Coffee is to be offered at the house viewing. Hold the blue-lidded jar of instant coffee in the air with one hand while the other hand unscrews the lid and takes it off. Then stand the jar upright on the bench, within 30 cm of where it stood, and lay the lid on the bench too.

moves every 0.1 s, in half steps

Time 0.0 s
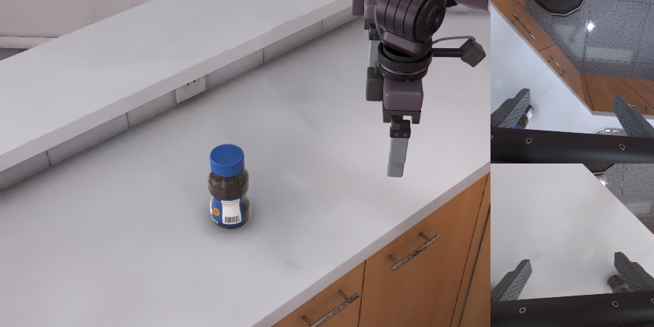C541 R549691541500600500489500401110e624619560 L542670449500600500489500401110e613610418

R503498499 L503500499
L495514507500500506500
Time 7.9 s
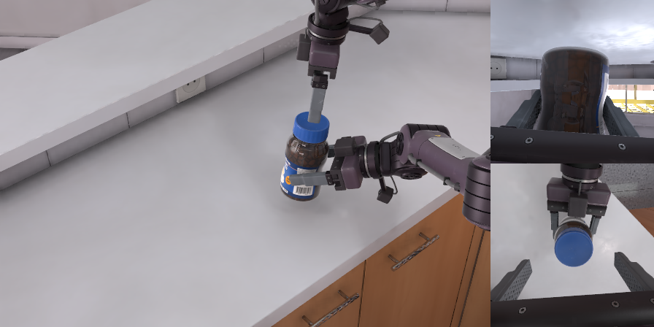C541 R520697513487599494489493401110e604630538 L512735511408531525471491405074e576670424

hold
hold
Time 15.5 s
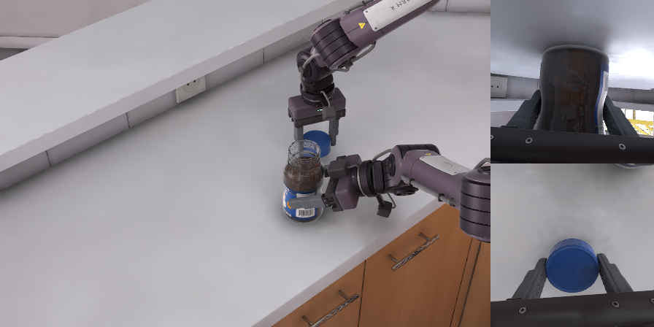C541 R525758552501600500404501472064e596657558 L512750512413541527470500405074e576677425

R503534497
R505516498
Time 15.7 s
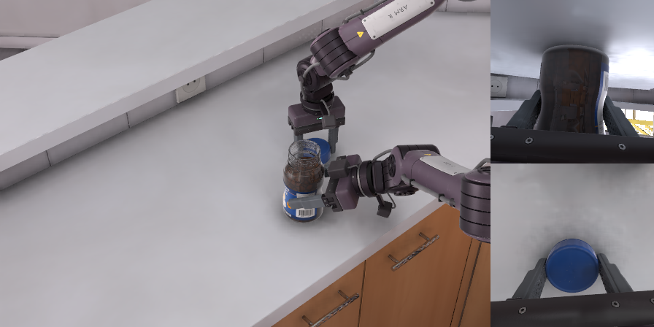C541 R525763552500600500404500472064e595660558 L512750512413541527470500405074e576677425

hold
hold
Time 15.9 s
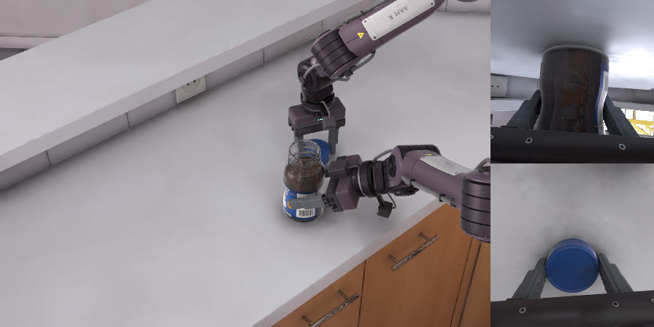C541 R525763552500600500404500472064e596660558 L512750512413541527470500405074e576677425

hold
hold
L501498498
hold
L501498498
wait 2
R503498499500500500500
hold
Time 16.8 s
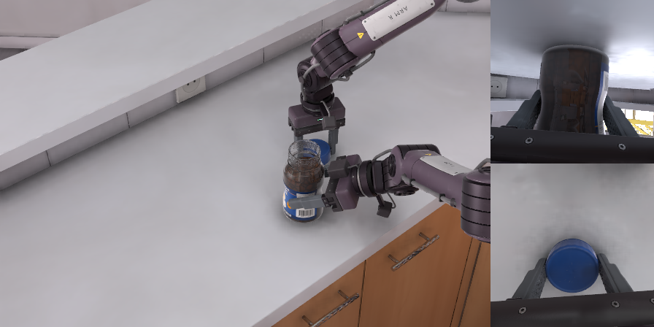C541 R525763552500600499404500472064e595660558 L512750512413541527470500404074e576677425

hold
hold
R503498497500500500529 L501500498502500501537
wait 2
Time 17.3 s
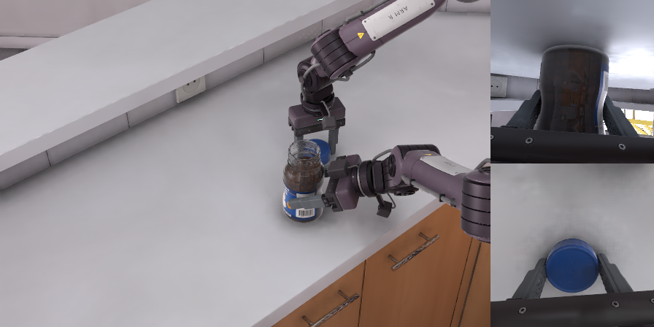C541 R525763552500600499404500472067e595660558 L512750512413541527470500404074e576677425

hold
hold
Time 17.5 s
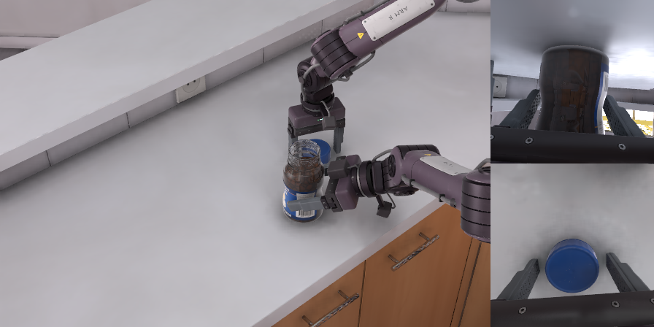C541 R525763552500600499404500472093e595660558 L512750512413541527470500404091e576677425

hold
L503498497500500500500
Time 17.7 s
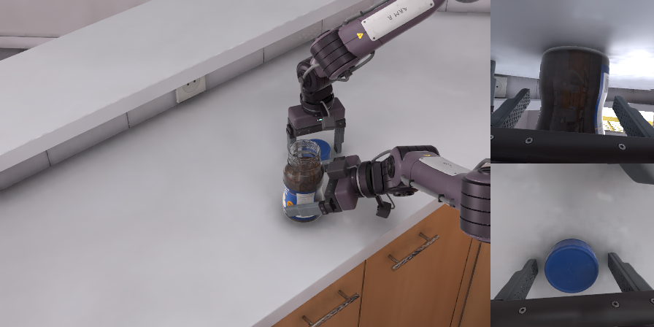C541 R525763552500600499404500472093e595660558 L511751512413540527470500404110e576677425

hold
R503490499 L510494495
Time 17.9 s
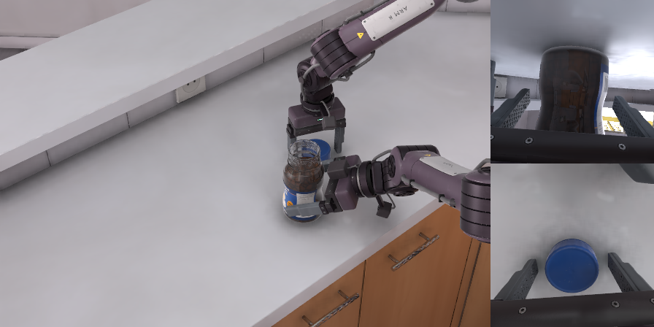C541 R525763552500600499404500472093e596660558 L512750512413541527470500404110e576677425

R503474499502500501500 L529484489
R505454498502500501505 L551472483
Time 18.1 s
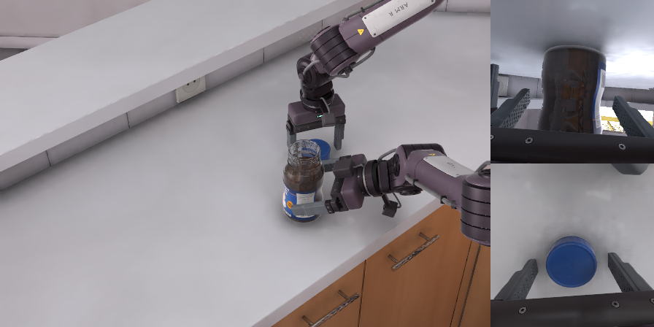C541 R525759552500600500404500471093e596659558 L516749511413541527470500404110e576677423

R506432496 L573460476e501494462
R505418498500500500513 L580448474e502500458
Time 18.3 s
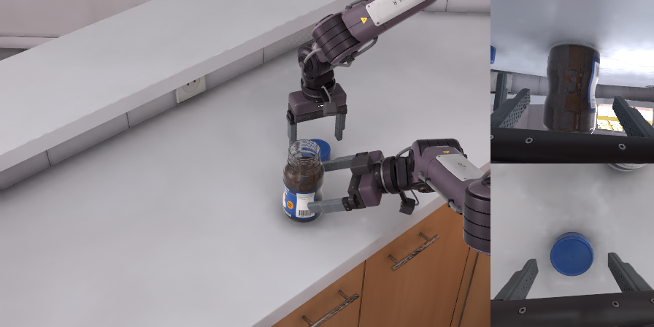C541 R525749551500600500404500471098e598652559 L526742507413541527470500405110e576676416

R505416498 L575436476e502518454
R503424499500500500513 L563436480e504532461
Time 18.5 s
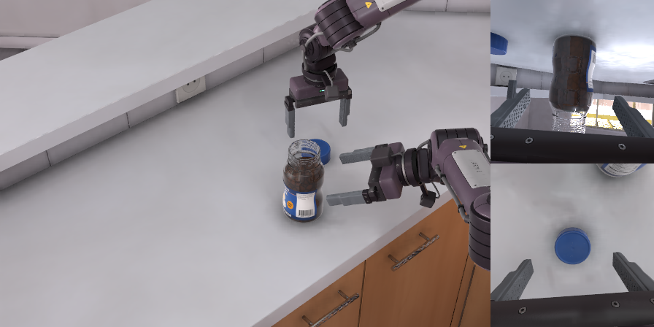C541 R525742551499600500404499471110e599649559 L532737506413541527470500405110e576677413

R501442498 L544446484e505534474
R503462499 L528460489
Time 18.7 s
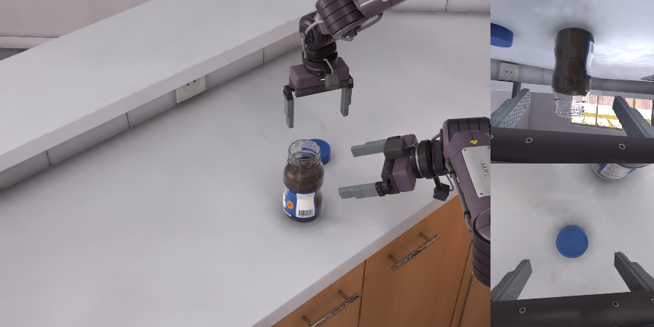C541 R525737551499600500404499471110e600646558 L536731504413541527470500405110e576682409

L514480497
hold
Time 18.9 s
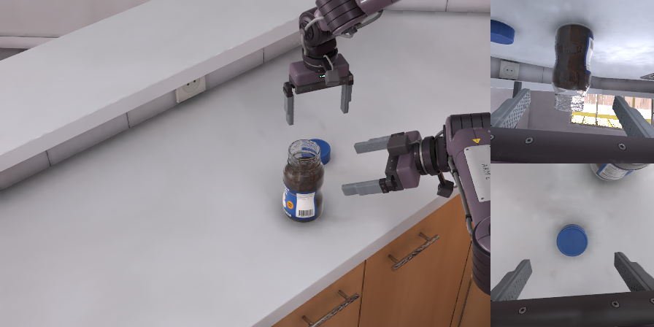C541 R525736551500600500404500471110e600645558 L537730504413541527470500405110e577684409

hold
R503498499 L503498497
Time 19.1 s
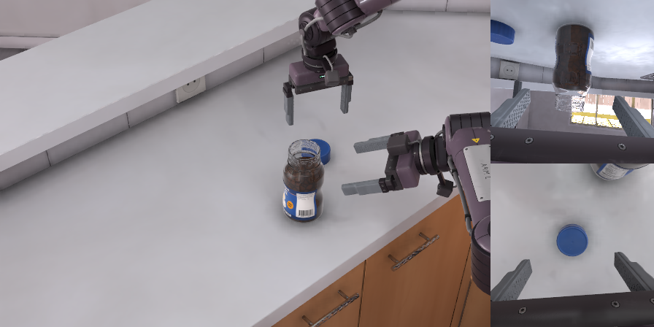C541 R525736552500600500404500471110e600645558 L536730504413541527470500404110e577685409

L503498497
hold
